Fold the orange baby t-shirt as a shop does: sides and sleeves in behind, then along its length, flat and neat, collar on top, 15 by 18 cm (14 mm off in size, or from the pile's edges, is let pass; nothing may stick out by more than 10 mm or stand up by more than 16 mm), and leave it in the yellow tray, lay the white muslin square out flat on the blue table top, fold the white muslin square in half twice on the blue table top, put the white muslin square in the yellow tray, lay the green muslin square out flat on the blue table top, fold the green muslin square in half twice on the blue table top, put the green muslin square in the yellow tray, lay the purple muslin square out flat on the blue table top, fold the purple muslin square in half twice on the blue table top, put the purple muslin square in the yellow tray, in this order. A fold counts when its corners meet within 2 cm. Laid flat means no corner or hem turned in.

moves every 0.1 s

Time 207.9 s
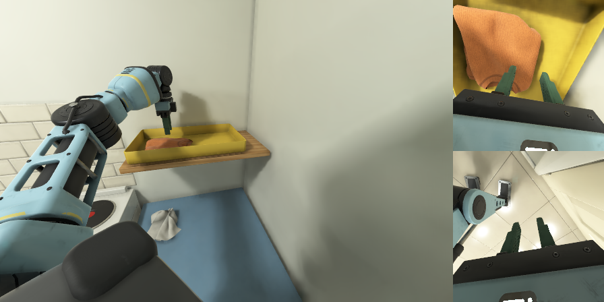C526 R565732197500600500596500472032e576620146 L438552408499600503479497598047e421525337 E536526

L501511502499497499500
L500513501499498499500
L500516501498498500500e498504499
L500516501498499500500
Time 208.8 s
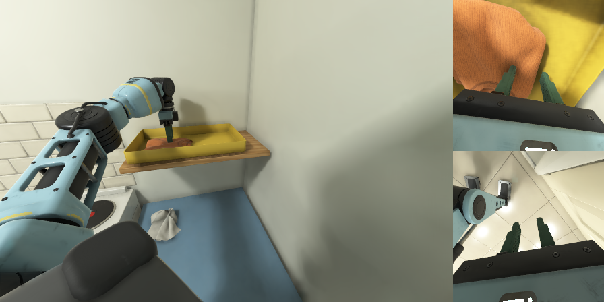C526 R565732197500600500596500472032e576620146 L438561409500600500475500597047e420528337 E536526

L501502500
L500503500
L500505501
L500505501
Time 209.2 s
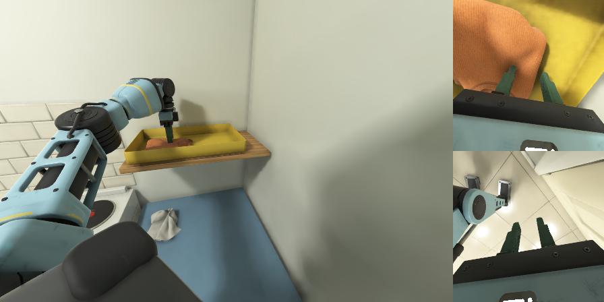C526 R565732197500600500596500472032e576620146 L438562409500600500475500597047e420529337 E536526

L500505501
L500505501
hold
hold
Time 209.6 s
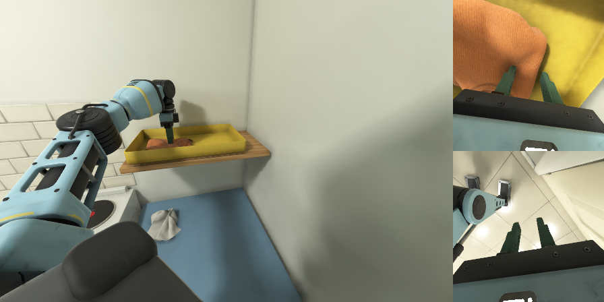C526 R565732197500600500596500472032e576620146 L438563409500600500475500597047e420529338 E536526

L500503500500500500493
L500503498501500500486
L500503498
L500503499501500500490
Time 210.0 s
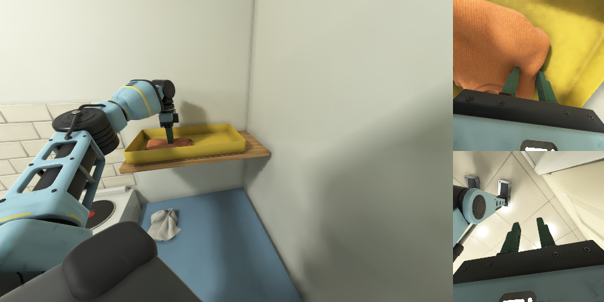C526 R565733197500600500596500472032e575620146 L438563408500600500476500597033e418529337 E536526

L500503499
L500503498500500500495
L500503498
L500503498501500500492
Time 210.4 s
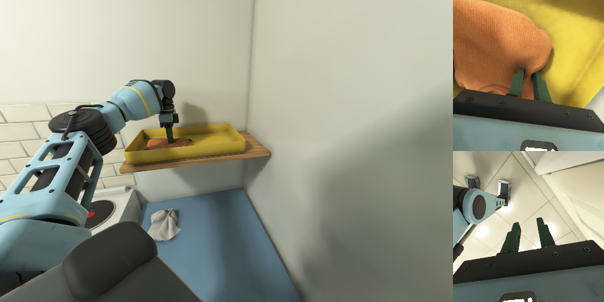C526 R565732197500600500596500472032e575620146 L439563407500600500476500597019e417529337 E536526

L500503498
L499503498500500500496
L500503498
L500503498
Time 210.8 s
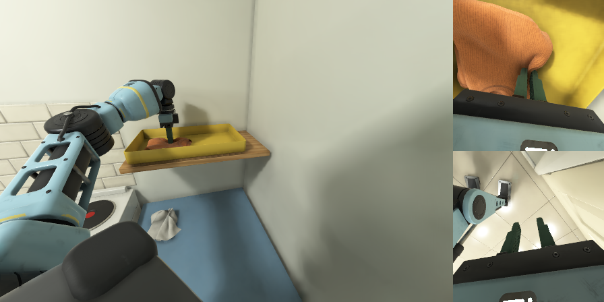C526 R565732197500600500596500472032e575620146 L439563406500600500476500597007e415530336 E536526

L500503497500500500495
L500503496
hold
hold
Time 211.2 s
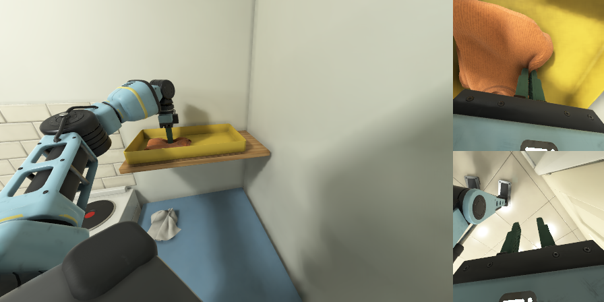C526 R565732197500600500596500472032e575620146 L439563405500600500476500597004e414530335 E536526

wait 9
L500500499
L500497499
L500494499
L500491499
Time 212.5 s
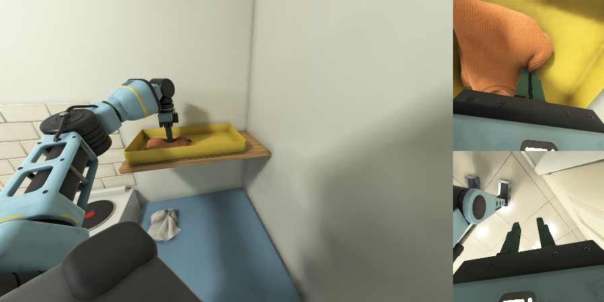C526 R565732197500600500596500472032e575620146 L439562404500600500476500597004e414529335 E536526

L500489499
L500487499
L500486499
L501486498
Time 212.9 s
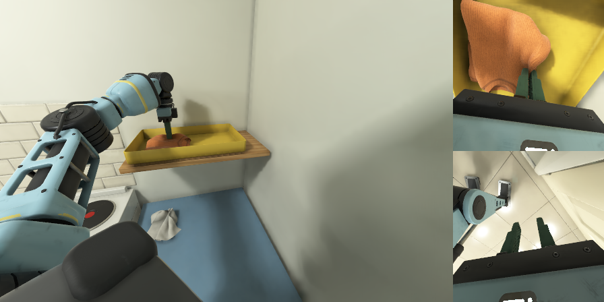C526 R565732197500600500596500472032e576620146 L439556404500600500476500597004e416527335 E536526

L501487497
L501487496
L501487496
L501488495
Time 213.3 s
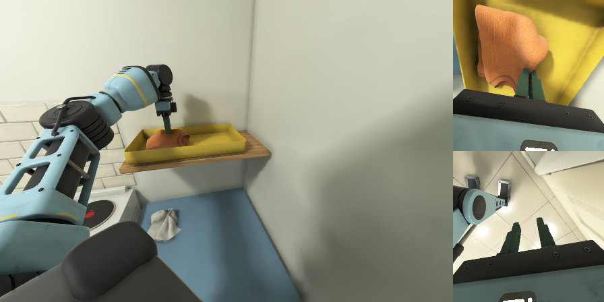C526 R565732197500600500596500472032e576620146 L440550402500600500476500597004e417525335 E536526

L501490495e500492497
L500491495
L500492496
L501494497
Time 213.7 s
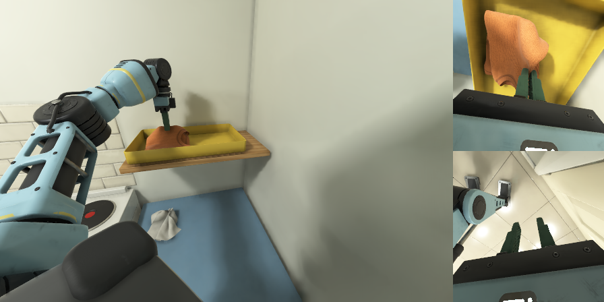C526 R565732197500600500596500472032e576620146 L440546400500600500476500597004e417522334 E536526

hold
L500499499
hold
L500500500
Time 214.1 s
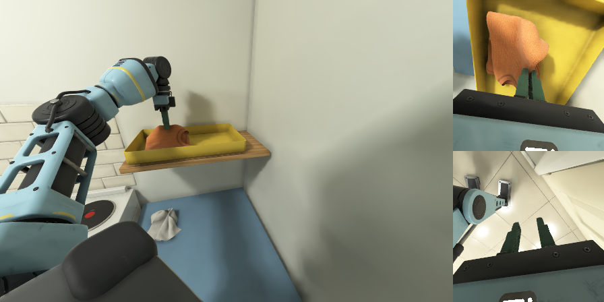C526 R565732197500600500596500472032e576620146 L440546400500600500476500597004e417522334 E536526

hold
hold
L501498500501500500500
L501495499502500500500
L501492498503500501500
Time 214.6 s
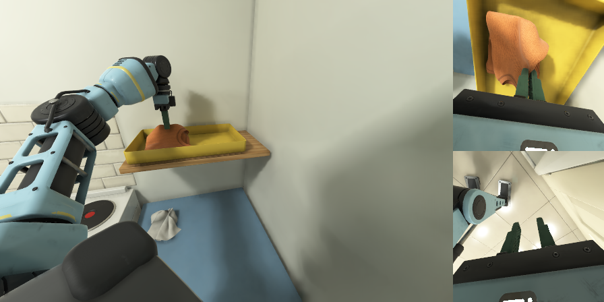C526 R565732197500600500596500472032e576620146 L440545400500600501476499597004e416522333 E536526

L501490497503500501500
L502489497503500501500
L502489497503500501500
L502488497504500501500
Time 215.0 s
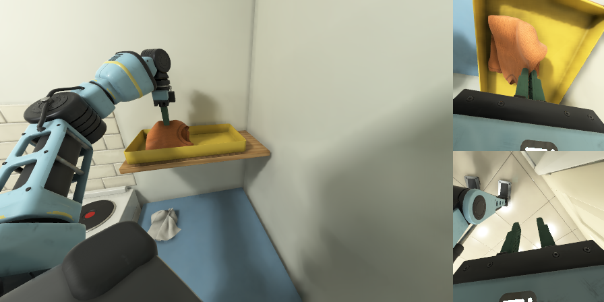C526 R565732197500600500596500472032e576620146 L441540398498600506476494597004e415520332 E536526

L502488497504500501500
L502489497504500501500
L502490497503500501500
L502492498502500501500
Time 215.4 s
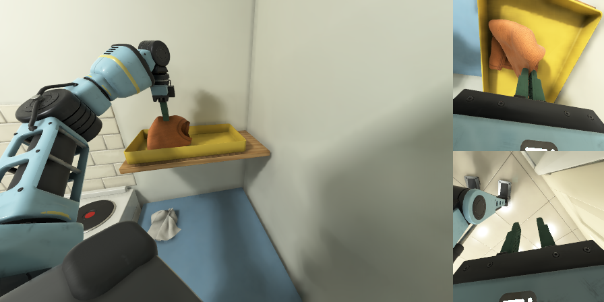C526 R565732197500600500596500472032e576620146 L442536397497599511476488596004e414519331 E536526

L502493498502500500500
L501496499
hold
hold
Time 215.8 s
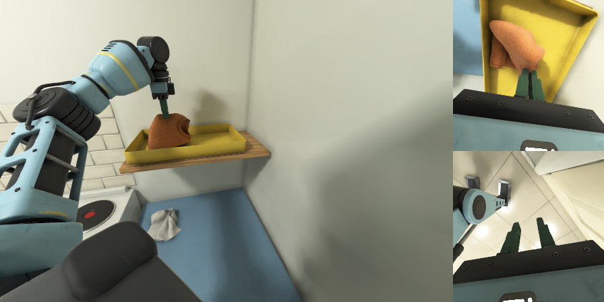C526 R565732197500600500596500472032e576620146 L442533396497599513476486596004e414519331 E536526

hold
hold
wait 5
L497500500
L494500500
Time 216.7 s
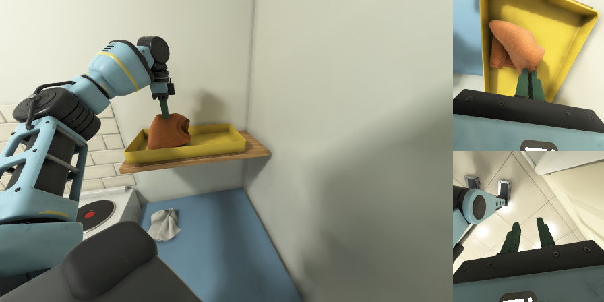C526 R565732197500600500596500472032e575620146 L442534397497599513476486596004e413519330 E536526

L492500500500501500500
L491500501
L490501501
L490501501500501501500
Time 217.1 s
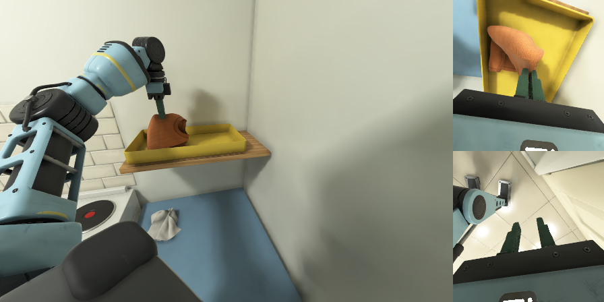C526 R565732197500600500596500472032e576620146 L438534397497599513477487596004e412519330 E536526

L489501501
L488502501
L487502502499501500500
L487502502
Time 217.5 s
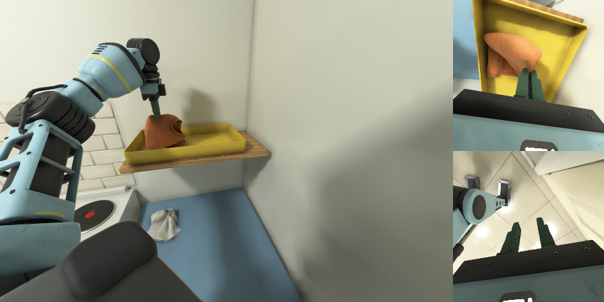C526 R565732197500600500596500472032e576620146 L433534397497599513478487597004e410520330 E536526

L488503502
L489503503500501500500
L489504503499502500500
L490506503
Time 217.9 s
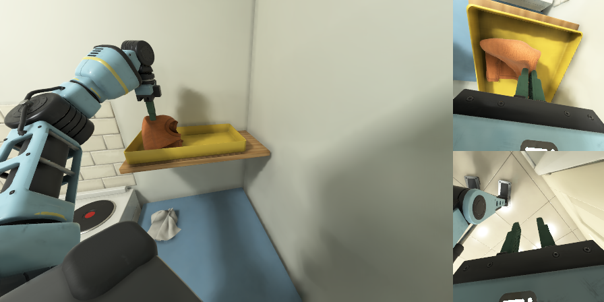C526 R565732197500600500596500472032e576620146 L428536398497599512479488597004e409521330 E536526

L490507503499501500500
L491508503499501500500
L492508503498501500500
L493508503498501500500e501499501
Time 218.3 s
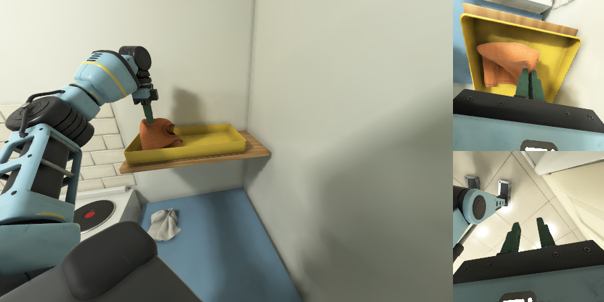C526 R565732197500600500596500472032e576620146 L424539400497600509481490598004e409523330 E536526

L495507503
L496506502499501500500
L496506502
L497506502499501499500
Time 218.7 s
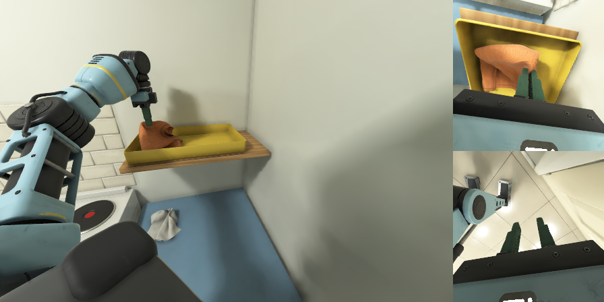C526 R565732197500600500596500472032e576620146 L422542401498600508482492598004e409523330 E536526

hold
hold
L500500500
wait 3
L501498499
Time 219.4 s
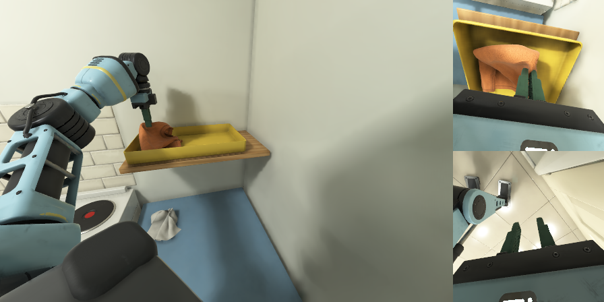C526 R565732197500600500596500472032e576620146 L421543401499600507483493598004e409523330 E536526

L503496498501501501500
L504495497501502501500
L504495497501502500500
L505494496501502500500
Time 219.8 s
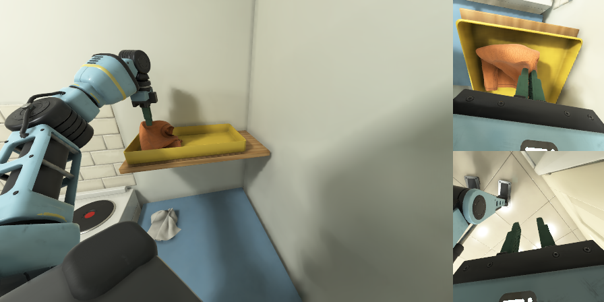C526 R565732197500600500596500472032e576620146 L423541400498600508485491598004e408523330 E536526

L506494496501502501500
L507494495501502501500
L507493494501503500500
L507493494501503500500
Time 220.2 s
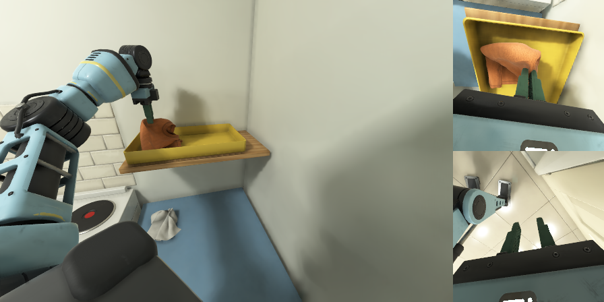C526 R565732197500600500596500472032e575620146 L426538397497599510489489599004e407523329 E536526

L508494494501503500500
L509494493501503501500e496496495
L509494493501503501500e497495496
L510495493500503500500e499495497
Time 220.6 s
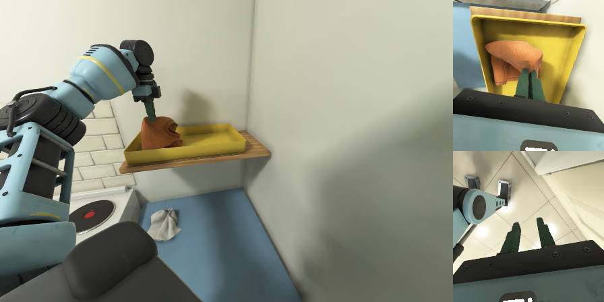C526 R565732197500600500596500472032e575620146 L430536395497599512493488599004e406521328 E536526

L510497493499503500500e499496498
L510496493500503500500e499497498
L511497492500503500500e499497499
L510496492500502500500e499495498
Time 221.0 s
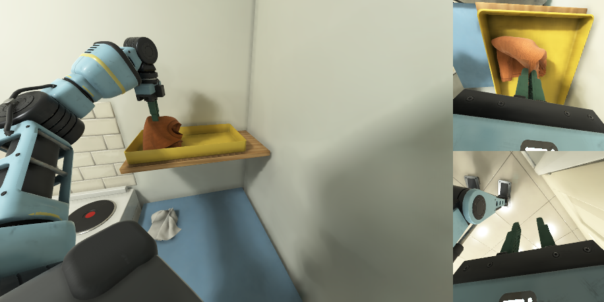C526 R566733197500600500596500472032e576620147 L435535392497599512497488599004e406520327 E536526

L510496492499502500500e500494498
L510498493499503500500e501497499
Re500501500 L509498493499503500500e501496498
L509498493499502500500
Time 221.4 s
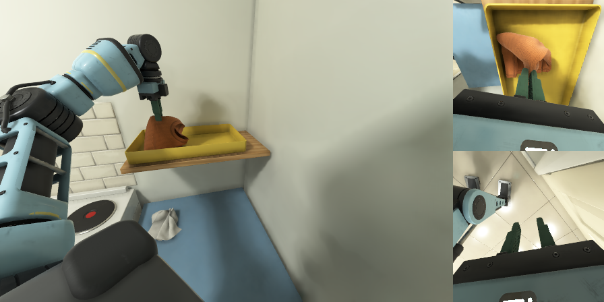C526 R566733197500600500596500472032e576620147 L438534389497599511500489599004e406518326 E536526

L508498494499502500500
L507498494499502499500
L506500495
L505501496499501500500e501497499
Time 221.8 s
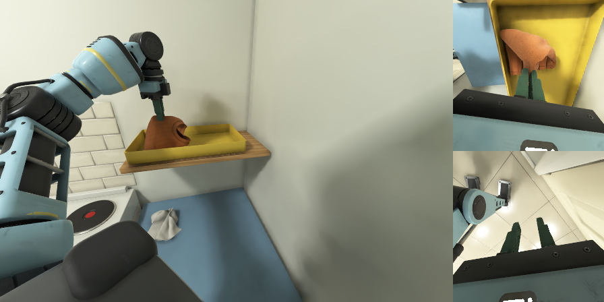C526 R565733197500600500596500472032e576620146 L441533386498600509502491600004e406518326 E536526

L505500497e502494499
L503499498499501500500
hold
hold
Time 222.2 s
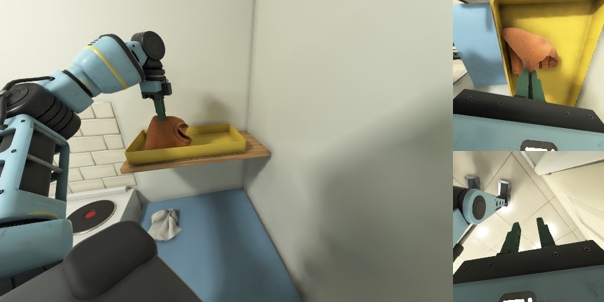C526 R565733197500600500596500472032e576620147 L442533386498600508503492600004e407516325 E536526

hold
hold
hold
hold
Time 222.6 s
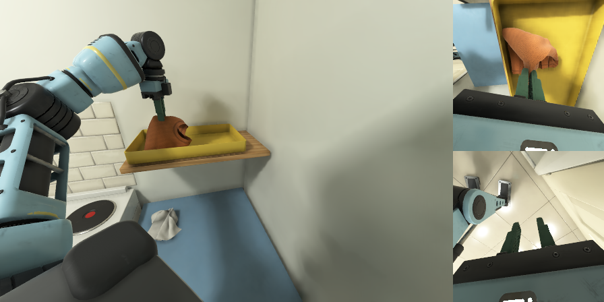C526 R565733197500600500596500472032e576620146 L442533385498600508503492600004e407516325 E536526

hold
hold
hold
hold
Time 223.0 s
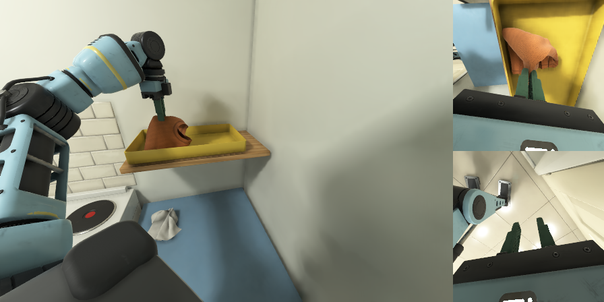C526 R565733197500600500596500472032e576620146 L442533385498600508503492600004e407516325 E536526

hold
hold
hold
hold
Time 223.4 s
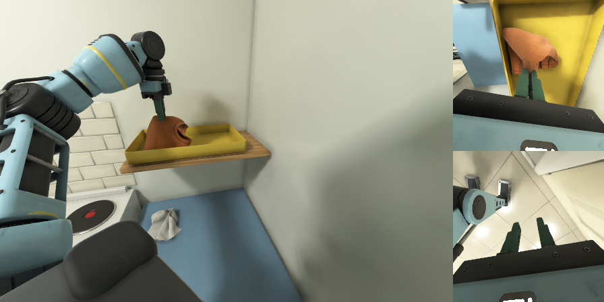C526 R565733197500600500596500472032e576620146 L442533385498600508503492600004e407516325 E536526

hold
hold
hold
hold
L498500500
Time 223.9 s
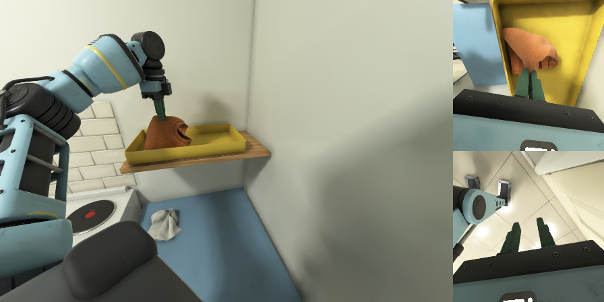C526 R565733197500600500596500472032e576620146 L442533385498600508503492600004e407516325 E536526

L496501501501501500500
L494501502501502501500
L493501502
L492501502500501500500
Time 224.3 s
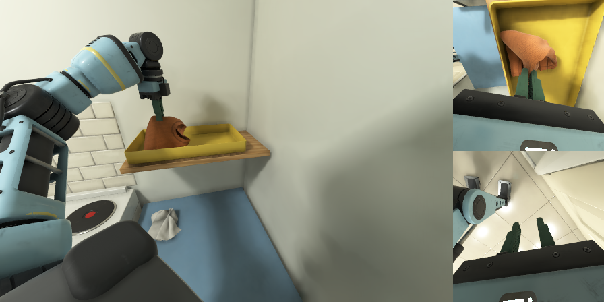C526 R565733197500600500596500472032e576620146 L440533386497600509505491599004e406517325 E536526

L491502502500502500500
L491502502
L491503502501502501500
L490503503
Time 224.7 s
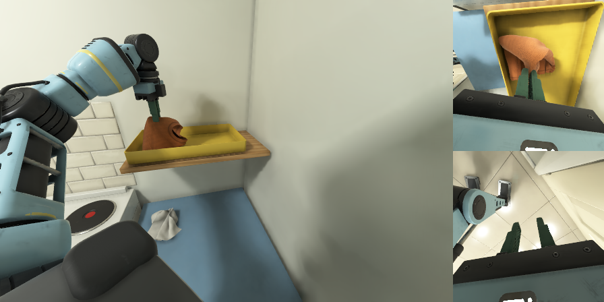C526 R565733197500600500596500472032e576620146 L437534387498600509507491599004e404519325 E536526

L489503503500502500500
L489503503500502500500
L489504504
L489505504
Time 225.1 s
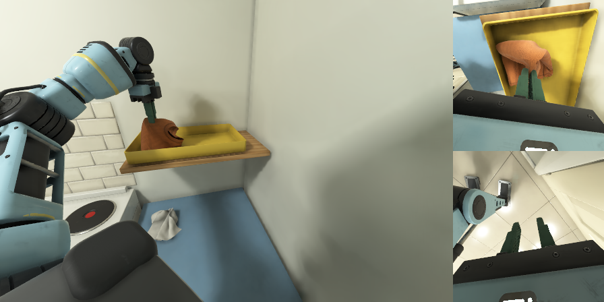C526 R565733197500600500596500472032e576620146 L432536388497599510510490599004e402520325 E536526

L489505504500501500500
L488505504
L488506505
L488507505499500500500
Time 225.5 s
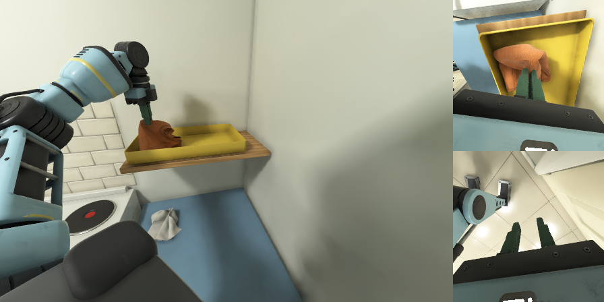C526 R565733197500600500596500472032e576620146 L427538390498599510511490599004e401523325 E536526

L488507505498500500500
L488507505498500500500
L488508505498500500500
L489509504498500499500
